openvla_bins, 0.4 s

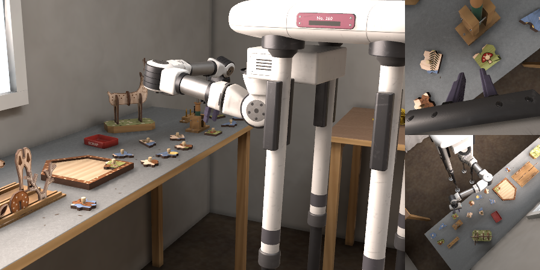R 30 -65 2057, -21 83 51, 80 -15 58, 30. Base. Camera 1385, 1 -97 -25

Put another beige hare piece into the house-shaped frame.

143 134 158 128 140 133 70 128 128 128
